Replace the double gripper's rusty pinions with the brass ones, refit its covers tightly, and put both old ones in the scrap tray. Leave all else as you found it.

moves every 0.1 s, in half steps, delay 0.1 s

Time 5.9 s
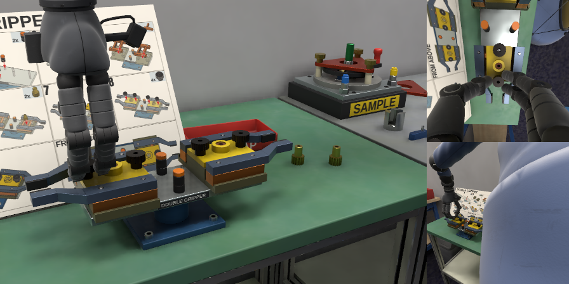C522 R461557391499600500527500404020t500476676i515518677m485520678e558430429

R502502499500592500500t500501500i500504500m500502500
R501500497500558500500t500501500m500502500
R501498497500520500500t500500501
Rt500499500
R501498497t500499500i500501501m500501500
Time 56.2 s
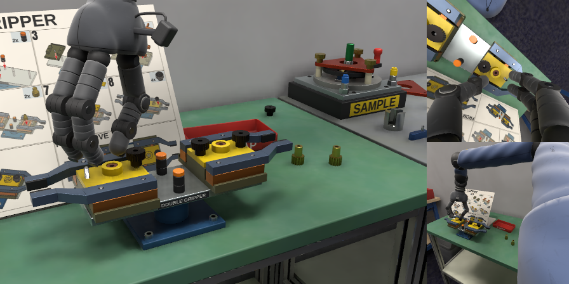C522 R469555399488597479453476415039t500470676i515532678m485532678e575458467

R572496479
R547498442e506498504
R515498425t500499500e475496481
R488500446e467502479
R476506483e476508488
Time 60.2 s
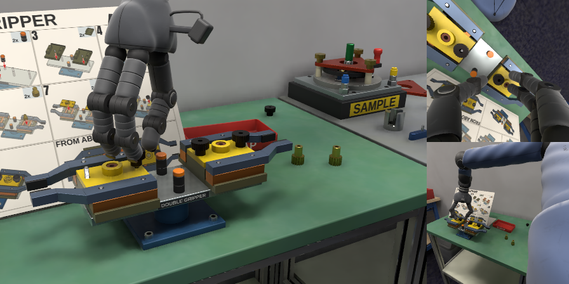C522 R475555399494598482474481405042t500467677i515532678m485532678e575453465

R497500495507466496500e478478471
R503498501
hold
hold
R497498495506460499500t500505500i500495500m500494500
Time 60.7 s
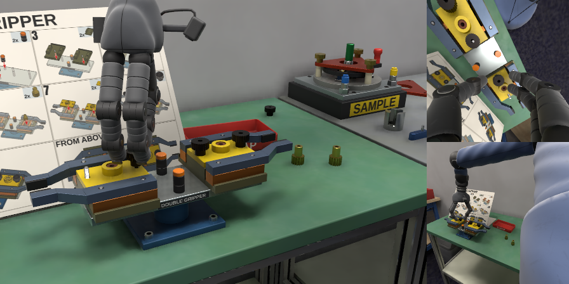C522 R475555399498599484488484402042t500467676i515532678m485532678e573450461

R495500494512420501500e469456444
R495502491513404503500e471446434
R499502494513404504500t500505500i500495500m500494500e479450441
R501504497514434506500t500505500i500495500m500494500
R502508499513472507500t500505500
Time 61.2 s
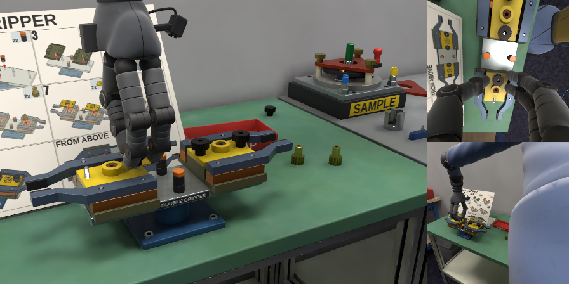C522 R475557398503600497559496420028t500474676i515525678m485524678e567437447

R501506497508494507500t500505500i500495500m500494500
Rt500505500i500495500m500494500
R498498496t500505500m500494500
Rt500505500i500495500m500494500
Rt500499500i500495500m500499499
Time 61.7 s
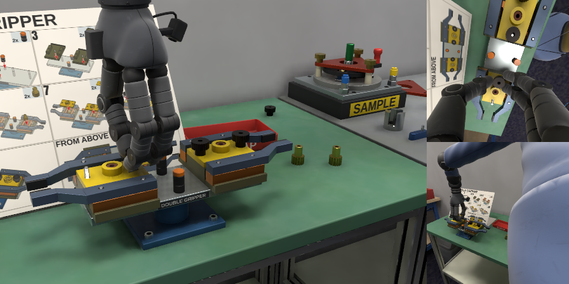C522 R474558398500600500562500421016t500480677i515519678m485518679e567437446

R501498497i500495500
R501498497500492500500t500504498i500499499m500496498
R499496498500480500500t500508498i500499499m500493498
R498494496500468500500
R500492496500460500500i500497499e501482484
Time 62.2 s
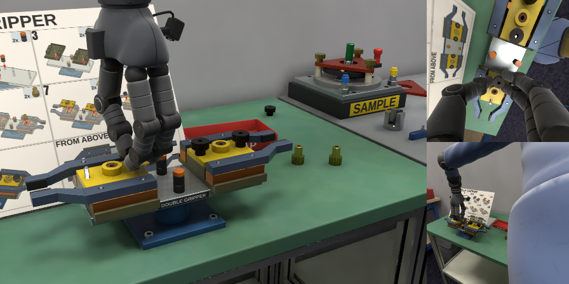C522 R474557398499600500572500431014t500481677i515518678m485517678e568436446

R501488497500462500500t500507498i500496498m500493498
R500484496500470500500t500507497i500495498m500492497
R501480497500484500500t500508497m500491497
R499476498
R499482498
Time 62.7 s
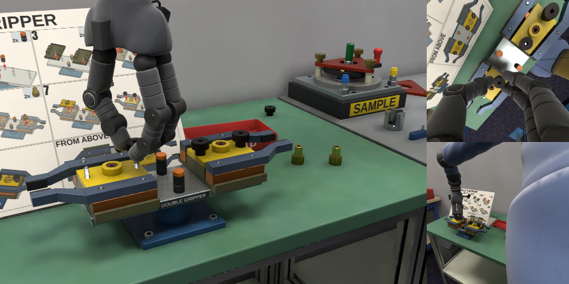C522 R474553398499600500586500448013t500481676i515517678m485517679e570431443

R501492497
hold
hold
R509488509
R520480526502502499500t500507498m500493498
R536480549500506500500t500506498i500496499
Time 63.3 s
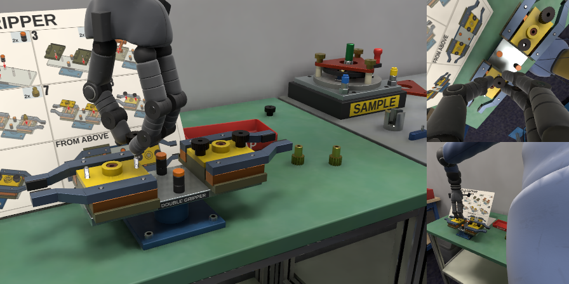C522 R476551400500600500585500448013t500481676i515517678m485517679e573429444

R551486568500508500500i500497499e559494544
R564490586500508500500e573494550
R570492592500508500500t500505498e579498554
R572496598501510497500e582504555
R569498600501510497500e579506549
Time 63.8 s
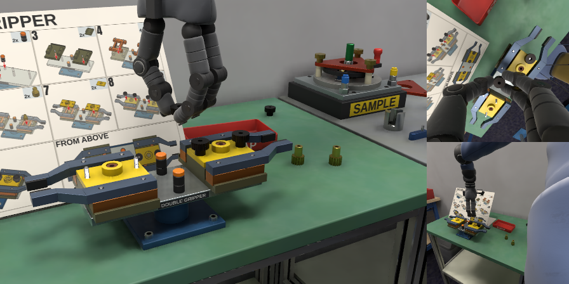C522 R490549419499600500582501442014t500481677i515517678m485517679e589428455

R560496604502510499500m500494498e575508545
R552496610502510499500e569508539
R539498615501510497500e554510531
R522498617501510497500e535514525
R503498620502510499500e514516518
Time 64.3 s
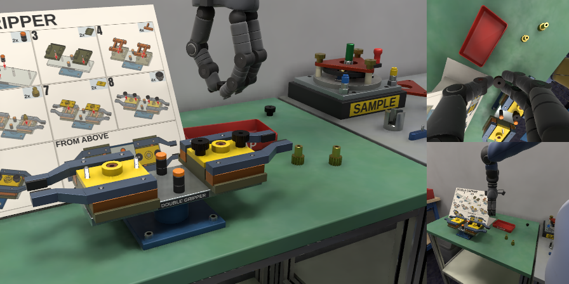C522 R506549452500600499575500434014t500481677i515517678m485517679e611430468

R486498617502508499500e495518512
R469500615502508499500e471520506
R456506612504510498500e452526502
R451522606504510500500e444536504
R453542593503510501500e446560518
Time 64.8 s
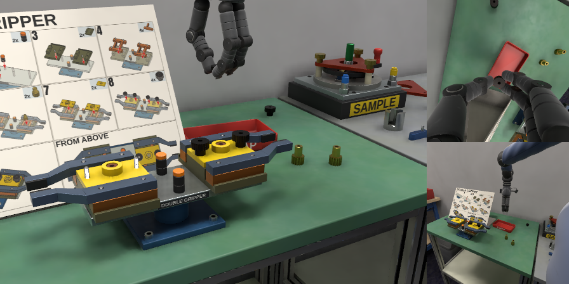C522 R500550485500600499569499428014t500481677i515517678m485517679e604436470

R464562575503510501500e454582533
R474578554503508501500
R483586533503506501500
R488580515504506503500
R493568504
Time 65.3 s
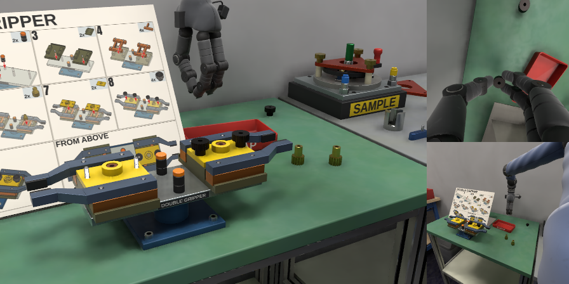C522 R492570502500600499564499423014t500481677i515517678m485517679e595454477

R496554497e489548519
R498538496e494546519
R501524497e495538516
R501512497e496524509
R500504496e493516504
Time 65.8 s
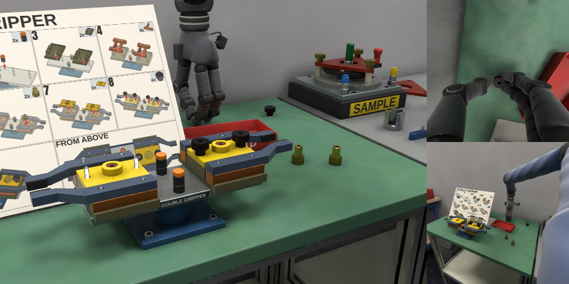C522 R492582503500600500563500422014t500481677i515517678m485517679e595463481

R500500496
hold
hold
Rt500503499i500499499m500497499
R498498496t500499500i500499500m500499500
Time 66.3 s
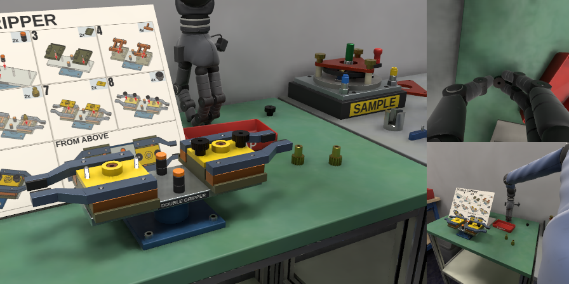C522 R492582503499600500563500422014t500480677i515517678m485517678e595463481

R498494496t500498500i500502500m500502500
R500490496t500497500i500503500m500503500
R501482497t500497500i500505500m500504500
R501470497t500493500i500508500m500509500
R501452497502504499500t500492500i500509501m500510500
